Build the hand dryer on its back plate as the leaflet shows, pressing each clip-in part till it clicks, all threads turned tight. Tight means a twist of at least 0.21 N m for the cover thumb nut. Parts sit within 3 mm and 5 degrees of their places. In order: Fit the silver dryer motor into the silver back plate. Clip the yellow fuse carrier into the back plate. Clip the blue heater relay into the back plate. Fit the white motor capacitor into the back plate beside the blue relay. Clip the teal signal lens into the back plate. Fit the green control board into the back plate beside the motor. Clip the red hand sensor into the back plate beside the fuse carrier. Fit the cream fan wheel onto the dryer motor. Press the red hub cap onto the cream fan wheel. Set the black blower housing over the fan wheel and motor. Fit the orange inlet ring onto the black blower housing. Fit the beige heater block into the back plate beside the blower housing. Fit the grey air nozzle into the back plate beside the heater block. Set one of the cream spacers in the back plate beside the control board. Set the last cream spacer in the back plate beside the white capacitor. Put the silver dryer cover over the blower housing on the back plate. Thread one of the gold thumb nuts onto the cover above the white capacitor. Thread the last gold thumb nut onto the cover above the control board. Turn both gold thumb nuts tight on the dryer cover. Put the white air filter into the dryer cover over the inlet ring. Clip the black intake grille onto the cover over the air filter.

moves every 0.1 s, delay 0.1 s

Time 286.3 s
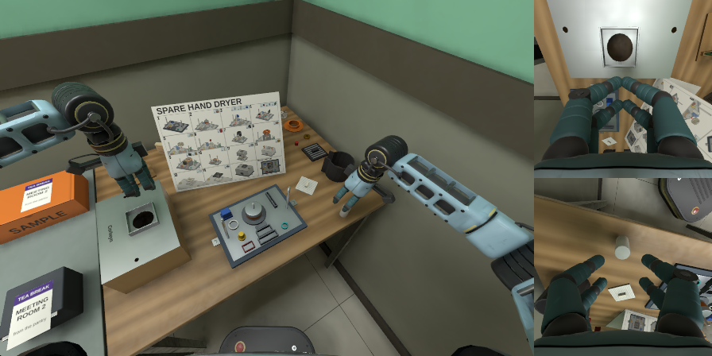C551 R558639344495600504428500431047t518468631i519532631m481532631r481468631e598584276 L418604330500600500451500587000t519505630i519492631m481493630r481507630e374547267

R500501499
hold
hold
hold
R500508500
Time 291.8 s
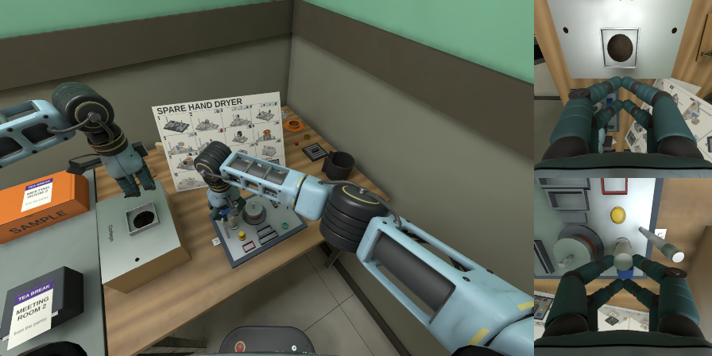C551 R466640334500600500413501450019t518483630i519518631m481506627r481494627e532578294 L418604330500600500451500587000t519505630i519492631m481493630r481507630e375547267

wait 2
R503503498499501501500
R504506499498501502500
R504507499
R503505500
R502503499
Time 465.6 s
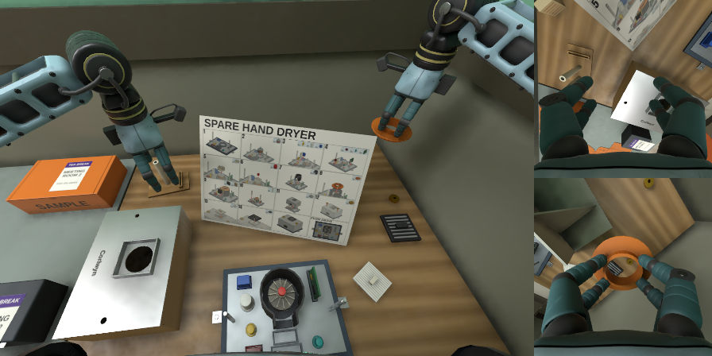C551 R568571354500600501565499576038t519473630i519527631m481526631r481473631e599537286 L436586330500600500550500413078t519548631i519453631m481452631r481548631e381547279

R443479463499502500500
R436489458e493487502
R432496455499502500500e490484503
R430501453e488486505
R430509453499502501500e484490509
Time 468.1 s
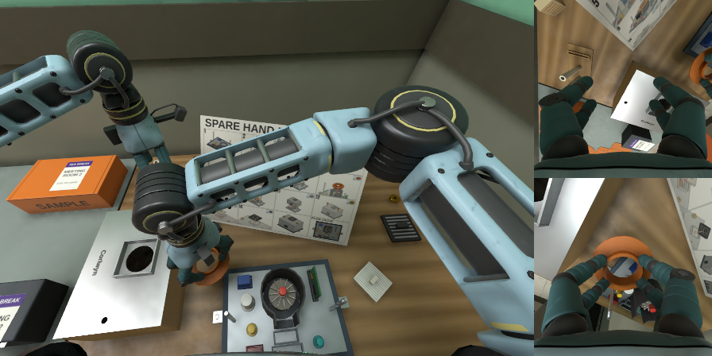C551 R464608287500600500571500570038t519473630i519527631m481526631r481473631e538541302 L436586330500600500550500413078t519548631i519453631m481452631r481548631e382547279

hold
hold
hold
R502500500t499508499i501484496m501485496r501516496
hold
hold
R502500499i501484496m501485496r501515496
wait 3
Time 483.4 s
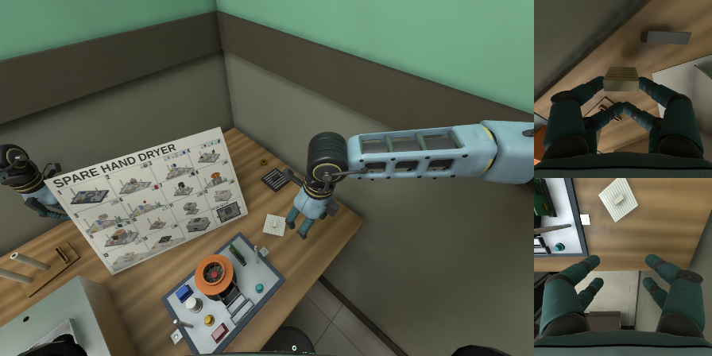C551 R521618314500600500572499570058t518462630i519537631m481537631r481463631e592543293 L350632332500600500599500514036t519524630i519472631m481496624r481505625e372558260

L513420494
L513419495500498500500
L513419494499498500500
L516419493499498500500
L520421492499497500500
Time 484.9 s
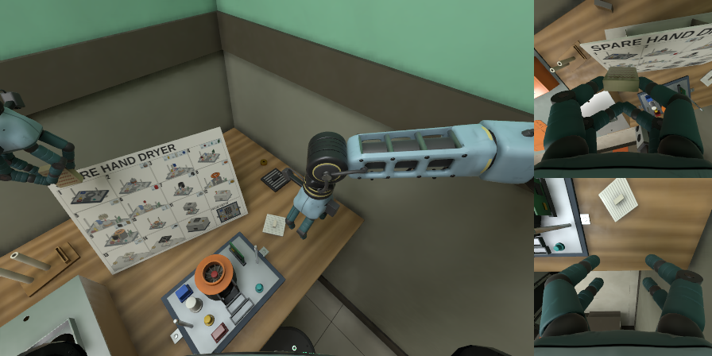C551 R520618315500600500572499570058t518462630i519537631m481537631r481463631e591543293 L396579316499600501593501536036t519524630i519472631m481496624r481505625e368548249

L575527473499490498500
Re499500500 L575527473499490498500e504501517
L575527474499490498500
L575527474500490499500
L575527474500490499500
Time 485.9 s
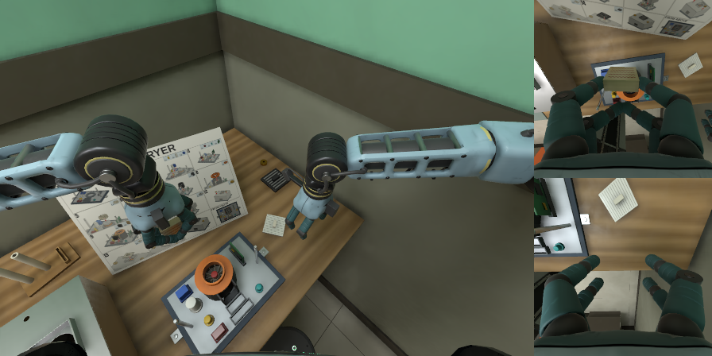C551 R520618315500600500572499570058t518462630i519537631m481537631r481463631e591544293 L454601297499600500580501560036t519524630i519472631m481496624r481505625e381553278

L572525474500491499500
L567524475500491499500
L556520479500492499500
L543515484500494499500
L526509489
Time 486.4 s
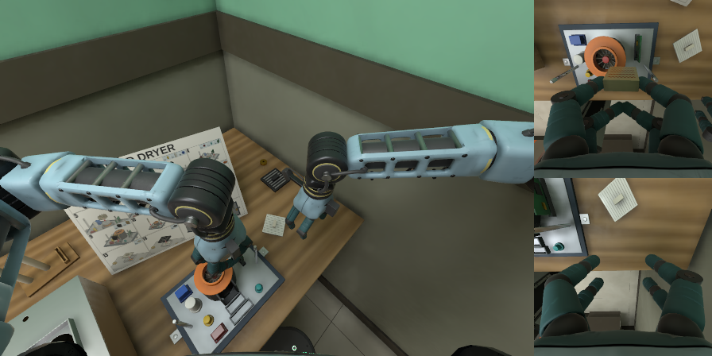C551 R520618314500600500572500570058t518462630i519537631m481537631r481463631e591543293 L478610289499600500572501569036t519524630i519472631m481496624r481505625e403560297

hold
hold
hold
L500500499500500499500
hold
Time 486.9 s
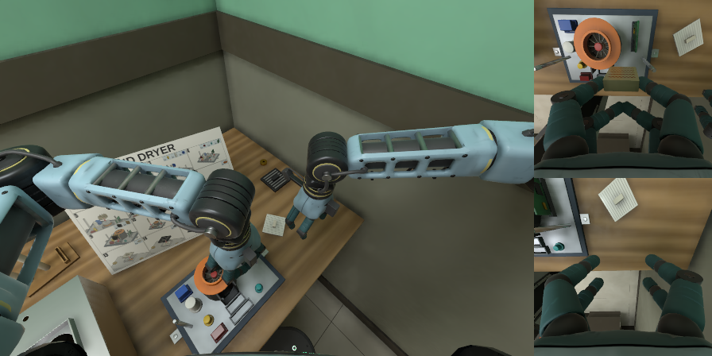C551 R520618314500600500572500570058t518462630i519537631m481537631r481463631e591543293 L481611287500600500571500570036t519524630i519472631m481496624r481505625e406561298

hold
B496501500
B484503500
R500499498500500500500 B469506500
B461508499
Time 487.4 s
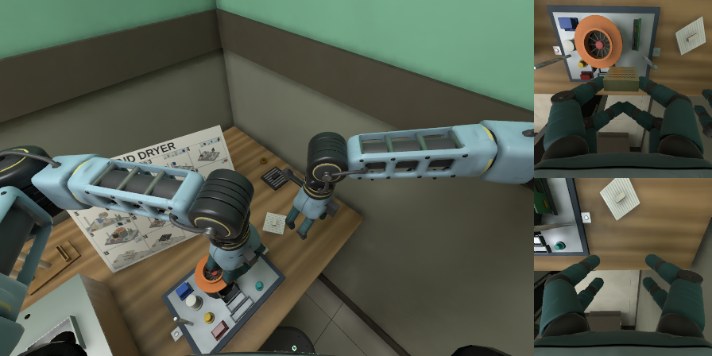C551 R520618313500600500572500570058t518462630i519537631m481537631r481463631e591543290 L481611286500600499571501570036t519524630i519472631m481496624r481505625e405560295

B464507499
B478504500
hold
hold
hold
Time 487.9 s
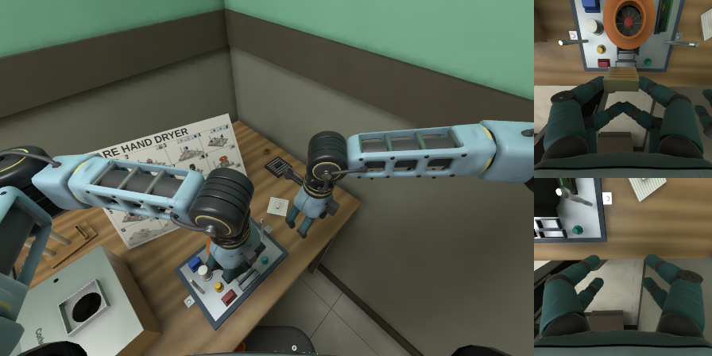C550 R520618315500600500572500570058t518462630i519537631m481537631r481463631e591544294 L481611288500600500571500570036t519524630i519472631m481496624r481505625e406561299

Li501559449
R499497493
hold
hold
hold
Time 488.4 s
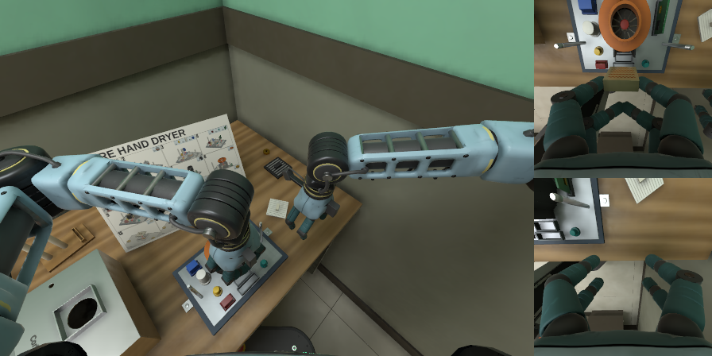C550 R520618315500600500572499570058t518462630i519537631m481537631r481463631e591544294 L481611288500600500571500570036t519524630i519472631m481496624r481505625e406561299

hold
hold
hold
L500501498
L500510498
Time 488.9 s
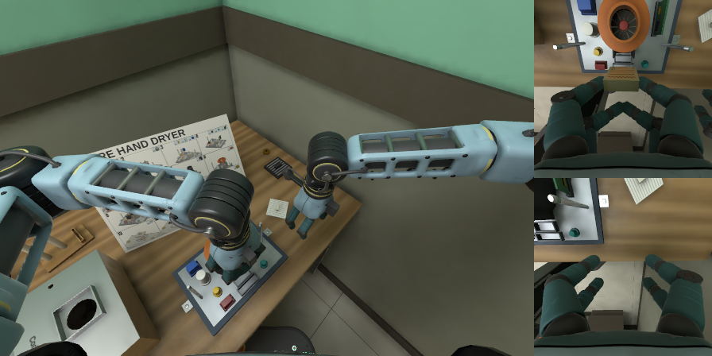C551 R520618314500600500572500570058t518462630i519537631m481537631r481463631e591543293 L481611287500600500571500570036t519524630i519472631m481496624r481505625e406561298

L500522498
L500537498
L500549497
L500553496
L500550496t499459477i501559449
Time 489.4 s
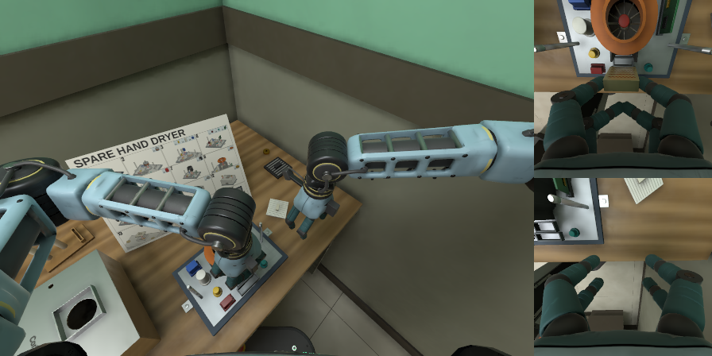C551 R520618314500600500572500570058t518462630i519537631m481537631r481463631e591543293 L481625287500600500571500570036t519524630i519472631m481496624r481505625e406568296

L500541496
L500531497501501500500i501559448
L500518498
hold
hold
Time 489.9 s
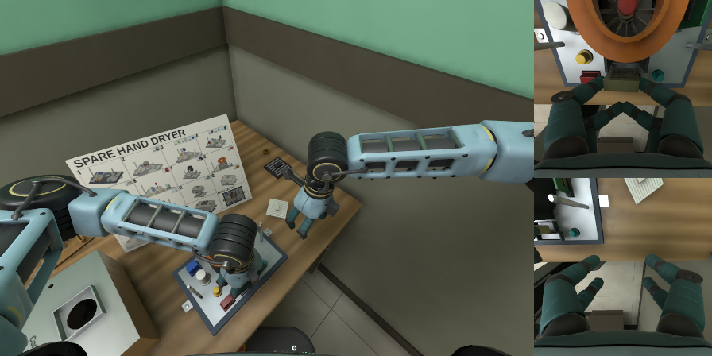C551 R520618315500600500572500570058t518462630i519537631m481537631r481463631e591543293 L481637286500600500572500569036t518524630i519472631m481496624r481505625e406573295

hold
L499500499
hold
L500501500499499500500
L501502502497499501500
L502503504494499502500
L503503503
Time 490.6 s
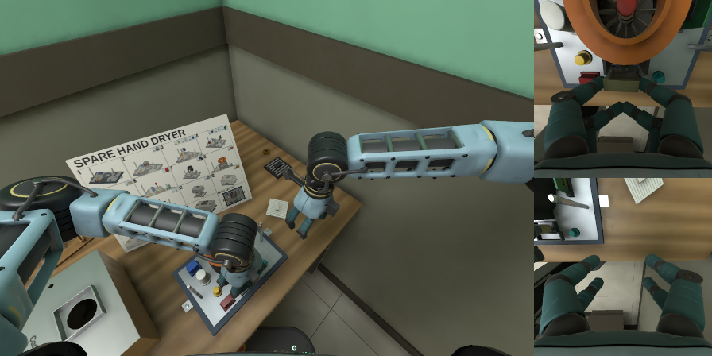C551 R520618315500600500572500570058t518462630i519537631m481537631r481463631e591543293 L481638287499600498571502570036t518524630i519472631m481496624r481505625e407573295

L502503502
L502504500
L501505499499500500500
L500505498
hold
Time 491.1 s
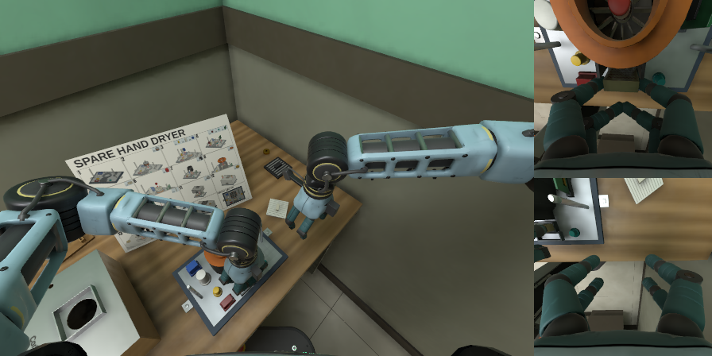C551 R520618314500600500572500570058t518462630i519537631m481537631r481463631e591543293 L482640288498600494571506570036t518524630i519472631m481496624r481505625e408574295

hold
L500500499
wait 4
L499500499
hold
hold
hold
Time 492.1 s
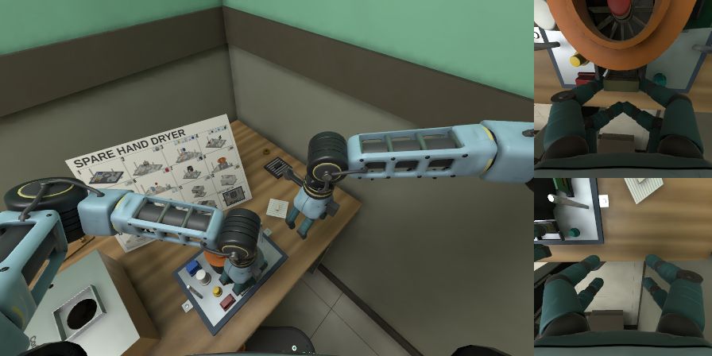C551 R520618314500600500572500570058t518462630i519537631m481537631r481463631e591543293 L482640288498600494571506570036t518524630i519472631m481496624r481505625e408574295

L500504498
L499507498
L499507498
hold
hold
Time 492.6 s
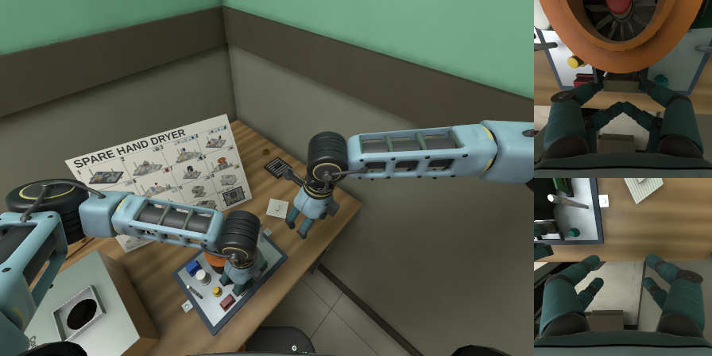C551 R520618314500600500572500570058t518462630i519537631m481537631r481463631e591543293 L482642288498600494571505570036t518524630i519472631m481496624r481505625e408575295

hold
L500499499500500500500t501459478i500558447
hold
hold
hold
L499500499t500461481i500556455m500532472r500468471
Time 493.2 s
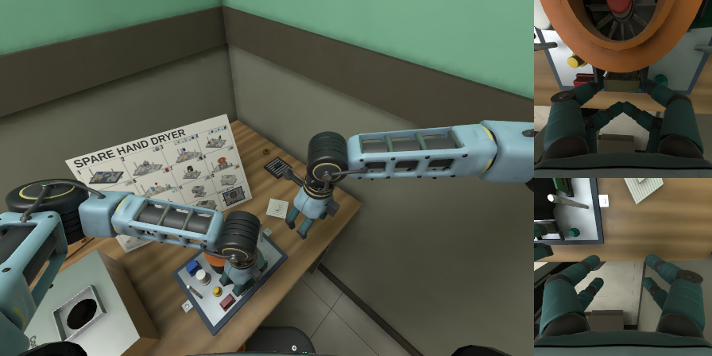C551 R520618315500600500572500570058t518462630i519537631m481537631r481463631e591543293 L482642288498600495571505570036t519524630i519472631m481496624r481505625e408575295

L499501499t500481494i500532486m500517489r500483489
L499502499t500501500i500499500m500499500r500501500
Lt500502500i500497500m500496500r500504500
Lt500504500i500496500m500494500r500506500
L500501499t500513500i500489500m500477504r500523504
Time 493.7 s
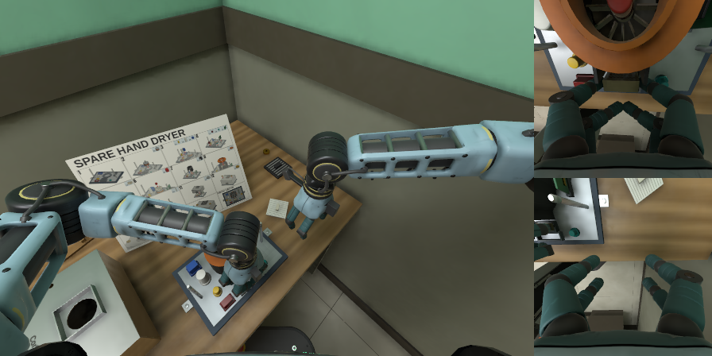C551 R520618315500600500572500570058t518462630i519537631m481537631r481463631e591544293 L482642288498600494571505570043t519527630i519468631m481492625r481508625e407575295

Lt500527500i500476499m500464506r500536506
Lt500519500i500483500m500467505r500533505
Lt500509500i500492499m500477502r500523502
Lt500499500
Li500502500m500494500
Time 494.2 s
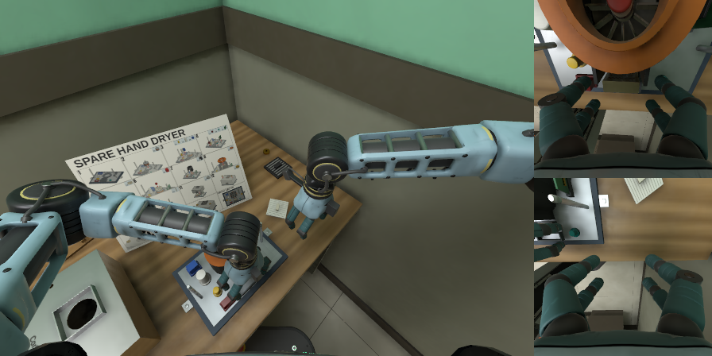C551 R520618315500600500572500570058t518462630i519537631m481537631r481463631e591543293 L482643288498600494571505570081t519549631i519451631m481455631r481545631e408575295

hold
L500499499
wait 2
L500499499
hold
L499492499501500499500
L499482499503500497500
L496470501504500496500
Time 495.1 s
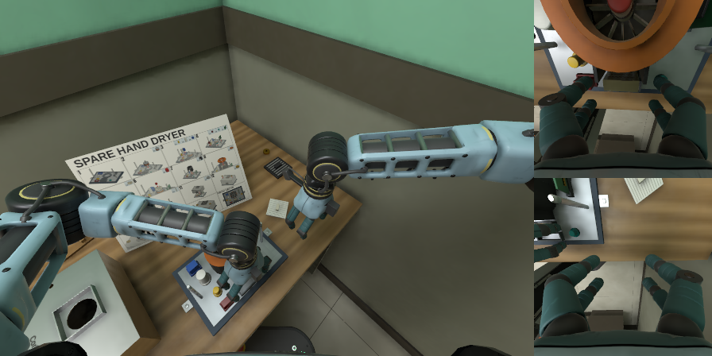C551 R520618314500600500572500570058t518462630i519537631m481537631r481463631e591543293 L482640287499600495571504570079t519548631i519453631m481453631r481547631e407574295

L491462503
L480460509501501498500
L468464515
L456471521499502499500
L448478524
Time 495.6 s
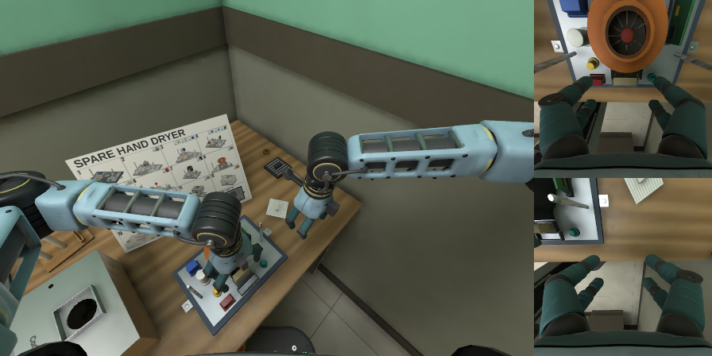C551 R520618315500600500572500570058t518462630i519537631m481537631r481463631e591544293 L473626292503600498572500569079t519548631i519453631m481452631r481547631e396566291

L445484526499502500500
L444489527499502500500
L443492528
L443494528499501500500
L443495528499500500500
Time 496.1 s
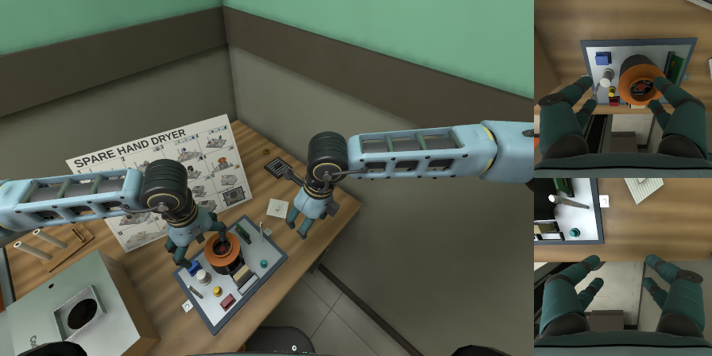C551 R520618315500600500572500570058t518462630i519537631m481537631r481463631e591544293 L451622303504600496574500568079t519548631i519453631m481452631r481547631e379559275

L443495527
L443494527500499500500
L443493527501498501500
L445490527502496502500
L448485526502493503500
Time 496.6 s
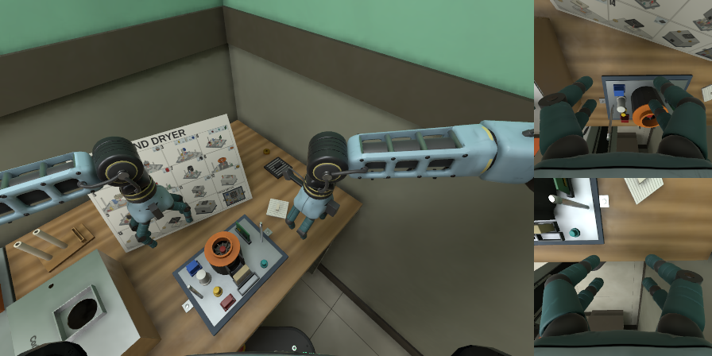C551 R520618315500600500572500570058t518462630i519537631m481537631r481463631e591544293 L429619315504600496572500569079t519548631i519453631m481452631r481547631e373556263

L458480521503491503500
L471477514503490504500
L485480507503492503500
hold
hold
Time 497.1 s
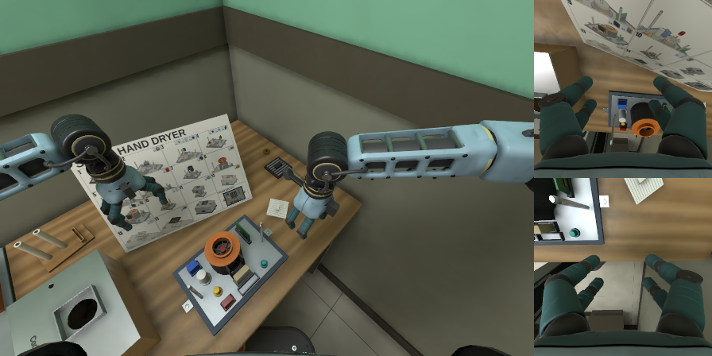C551 R520618315500600500572500570058t518462630i519537631m481537631r481463631e591544293 L417612321501600499564500577079t519548631i519453631m481452631r481547631e371554259

hold
hold
hold
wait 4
R501499499 L501498499e500496502
R501493499e500494500 L501493499e501491502
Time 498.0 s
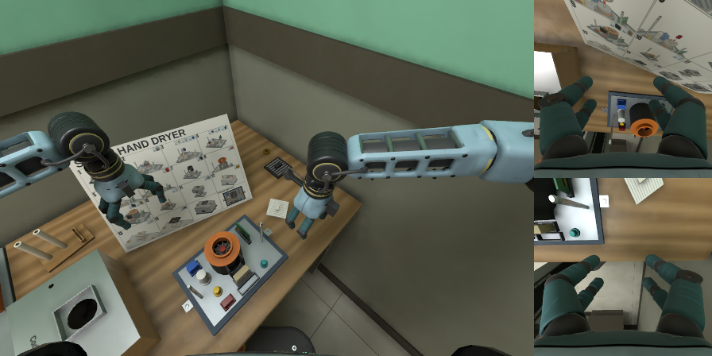C551 R520618315500600500572500570058t518462630i519537631m481537631r481463631e591544293 L417612321500600499564500577079t519548631i519453631m481452631r481547631e371553259

R501485499e499485500 L501484499e501483502
R501475499e500478500 L501474499e501479502
R501469499e500473500 L501469499e501474502
R501467499e500471500 L501466499e501471502
R500468499e500470500 L501468499e501469502
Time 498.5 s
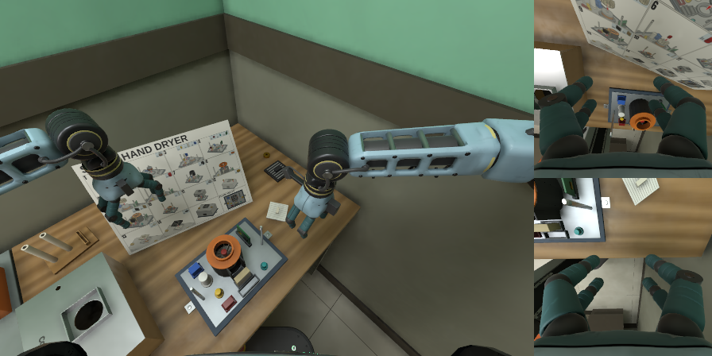C551 R521616315500600500572500570058t518462630i519537631m481537631r481463631e592543293 L417610321500600499564500577079t519548631i519453631m481452631r481547631e371553259

R500472499e499472501 L501472499e501471502
R500480499e498477501 L501480499e501475501
hold
R501496499
hold
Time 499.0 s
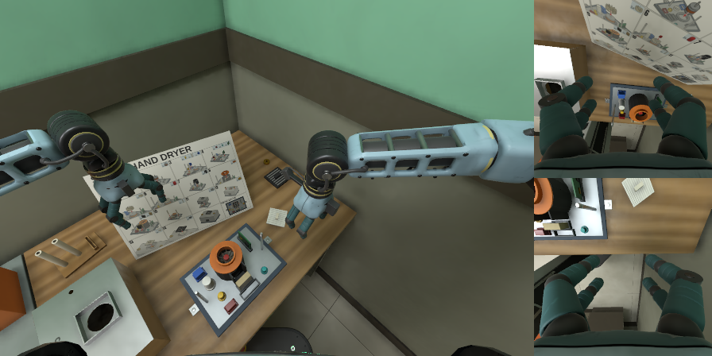C551 R520617315500600500572500570058t518462630i519537631m481537631r481463631e591543293 L417611321500600500564500577079t519548631i519453631m481452631r481547631e371552260

hold
B501500499
B507499489
B518496472
B529493454
B537491443
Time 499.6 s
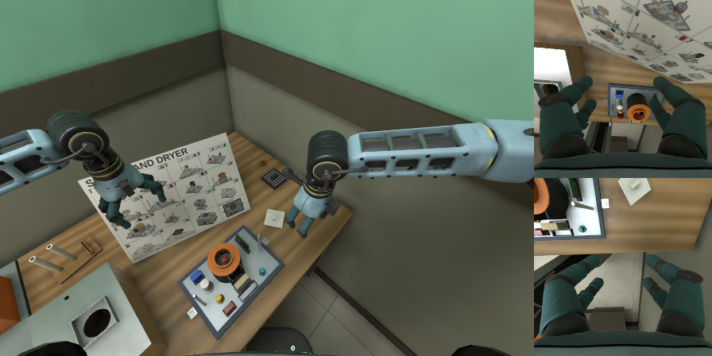C550 R521617316501600501572499570058t518462630i519537631m481537631r481463631e595543296 L417611322501600500564499577079t519547631i519453631m481452631r481547631e374552267

B539491439
B536492444
B527494457
B515496476
hold
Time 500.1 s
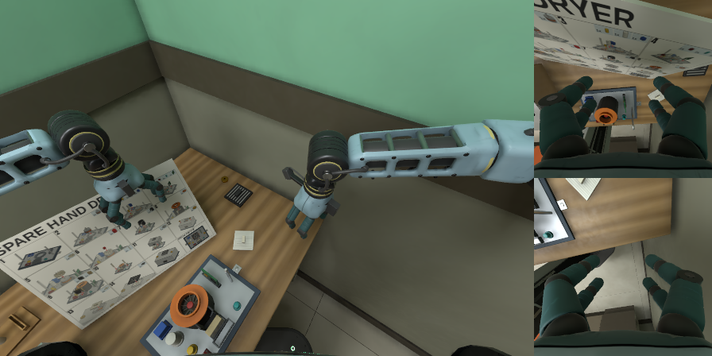C551 R520618313500600500572500570058t518462630i519537631m481537631r481463631e591543290 L417611319500600499564501577079t519547631i519453631m481452631r481547631e370552257

hold
hold
hold
hold
hold
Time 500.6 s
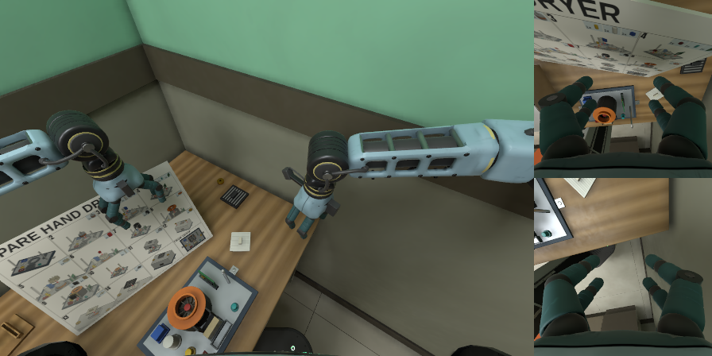C550 R521617315500600500572500570058t518462630i519537631m481537631r481463631e592543294 L417611321500600500564500577079t519547631i519453631m481452631r481547631e371552260

hold
hold
hold
hold
hold
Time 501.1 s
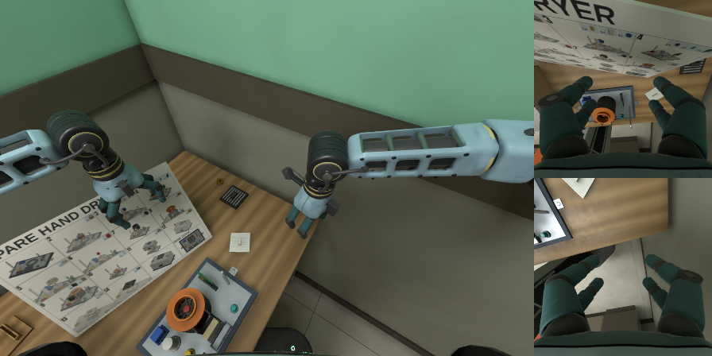C550 R520617315500600500572500570058t518462630i519537631m481537631r481463631e591543293 L417611321500600500564500577079t519547631i519453631m481452631r481547631e371552260

hold
hold
L488489502500503500500
L475478506500507500500
L460469509501511500500
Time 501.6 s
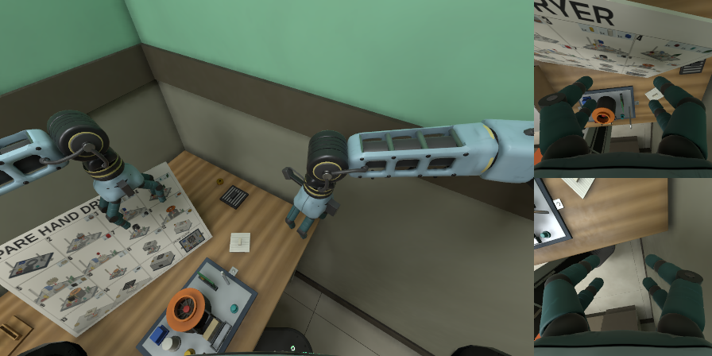C551 R520617315500600500572500570058t518462630i519537631m481537631r481463631e591543293 L415610321500600499565500576079t519547631i519453631m481452631r481547631e371552258

L451466510501513500500
L443469509501514500500
L439474507500514501500
L436484504500515501500
L435493501500515501500
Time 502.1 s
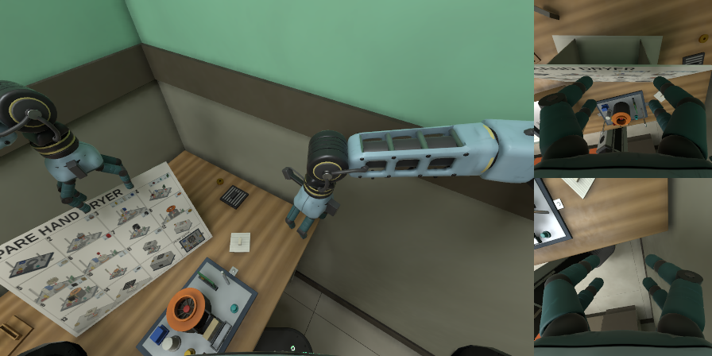C551 R520617315500600500572500570058t518462630i519537631m481537631r481463631e592543293 L394598325501600500578499563079t519547631i519453631m481452631r481547631e369550253

L435505496500514501500
L436514492501513501500
L439524488501512501500
L443532486501511501500
L447539484500509501500
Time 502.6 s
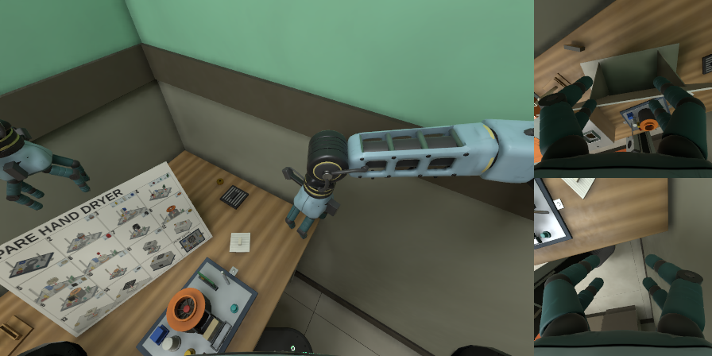C551 R520617315500600500572500570058t518462630i519537631m481537631r481463631e592543293 L369602324501600500588499547079t519547631i519453631m481452631r481547631e368550246

L452544482500508501500
L456547481500507501500
L459550480501506501500
L462552479501505501500
L465554478501504501500
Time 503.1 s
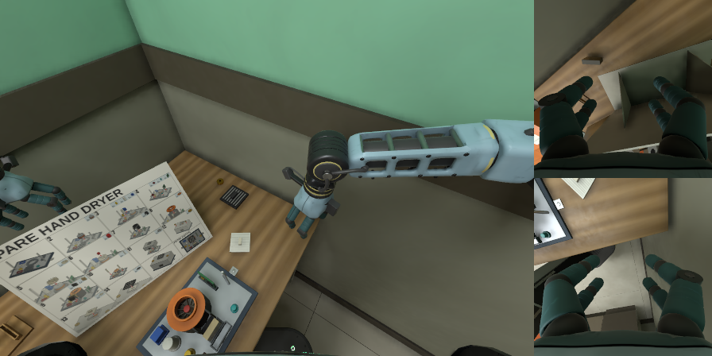C551 R521617315500600500572500570058t518462630i519537631m481537631r481463631e592543293 L350620317501600500593499538079t519547631i519453631m481452631r481547631e368552244

L468555477500504501500
L470556477
L472557478500503501500
L475555478
L480548481
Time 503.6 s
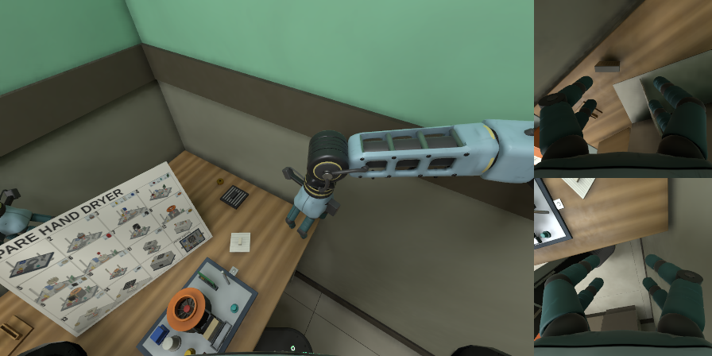C551 R521617315500600500572500570058t518462630i519537631m481537631r481463631e592543293 L337642309501600499594499533079t519547631i519453631m481452631r481547631e369556248

L485537484501501502500
L491523489
hold
hold
L501500499
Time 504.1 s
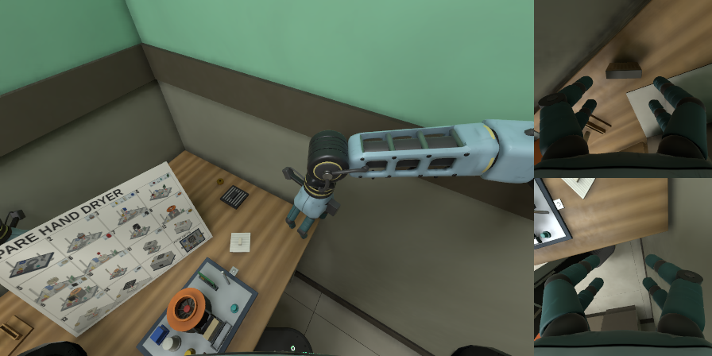C551 R521617315500600500572500570058t518462630i519537631m481537631r481463631e592543293 L332655304500600500595500532079t519547631i519453631m481452631r481547631e369559250

hold
hold
L503508500500498500500
L504516501500497499500
L504521501
L503520501500498500500
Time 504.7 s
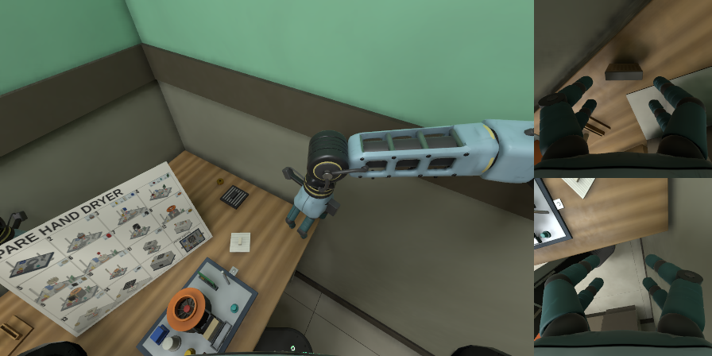C550 R521617315500600500572500570058t518462630i519537631m481537631r481463631e592543293 L333658305500600500594500534079t519547631i519453631m481452631r481547631e370561253

L502513500
hold
hold
L501500499
hold
